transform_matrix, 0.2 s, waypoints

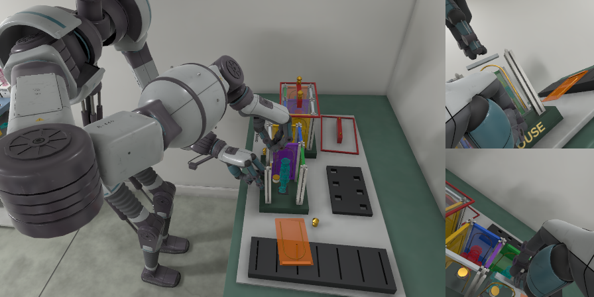R 588 -162 1074, 4 0 -100, 100 5 4, 0, tips 20 55 151, 34 65 153, 8 66 153. L 556 -151 888, 63 -26 -73, -68 28 -68, 0, tips 30 -55 100, 26 -61 154, 8 -54 93. Base. Camera 600 -828 1635, -17 74 -65, 98 16 -7
right matrix: -0.051 0.998 0.042 0.588 0.999 0.051 -0.004 -0.162 -0.006 0.042 -0.999 1.074; gripper: 0.000; thumb: 0.020 0.055 0.151; index: 0.034 0.065 0.153; middle: 0.008 0.066 0.153
left matrix: -0.380 -0.679 0.629 0.556 -0.925 0.280 -0.257 -0.151 -0.002 -0.679 -0.734 0.888; gripper: 0.000; thumb: 0.030 -0.055 0.100; index: 0.026 -0.061 0.154; middle: 0.008 -0.054 0.093
base: 0.000 0.000 0.000

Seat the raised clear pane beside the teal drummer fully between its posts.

right matrix: -0.051 0.998 0.035 0.589 0.999 0.051 0.002 -0.162 0.001 0.035 -0.999 1.073; thumb: 0.021 0.049 0.151; index: 0.035 0.070 0.154; middle: 0.008 0.070 0.154
left matrix: -0.379 -0.686 0.621 0.557 -0.925 0.286 -0.249 -0.151 -0.006 -0.669 -0.743 0.877; thumb: 0.030 -0.055 0.099; index: 0.028 -0.046 0.148; middle: 0.008 -0.055 0.093
